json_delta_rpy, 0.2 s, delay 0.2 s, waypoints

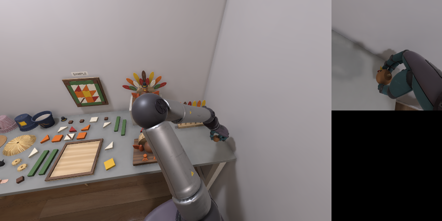R 355 -321 74, 0 0 -100, -28 -96 0, 32, tips 15 22 124, 24 69 125, 7 68 125, -10 43 56, -22 42 51. Base. Head -20 40. Camera 22 125 681, 72 -26 -64, -34 -94 0

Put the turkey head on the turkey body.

{"arm": {"position": {"x": 25.9, "y": 28.0, "z": 5.0}, "rotation": {"roll": 0.0, "pitch": 0.1, "yaw": 20.6}, "grip": 0.18, "thumb": {"thumb_x": 1.4, "thumb_y": 12.9, "thumb_z": -2.8}, "index": {"index_x": -0.9, "index_y": -6.2, "index_z": -1.5}, "middle": {"middle_x": -0.2, "middle_y": -5.6, "middle_z": -1.7}, "ring": {"ring_x": -0.1, "ring_y": -0.4, "ring_z": 0.0}, "little": {"little_x": 0.9, "little_y": -1.0, "little_z": 1.0}}, "base": {"forward": 0.2, "left": 0.6, "turn_left": 0.0}, "head": {"pan": 0.2, "tilt": 0.1}}
